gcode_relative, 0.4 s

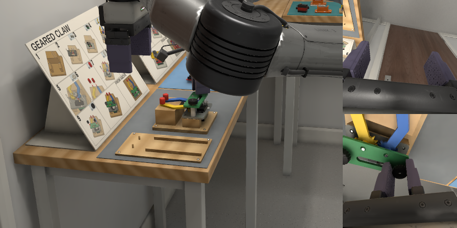R 492 -186 86, 0 0 -100, 49 -87 0, 23. L 499 292 315, 0 0 -100, 0 100 0, 94. Camera 148 1203 605, 27 -88 -38, -96 -28 -4

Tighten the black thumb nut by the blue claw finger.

T1 G91 G1 X0.3 Y0.0 Z-0.3 A-0.1 B0.0 C-46.9 S0.0
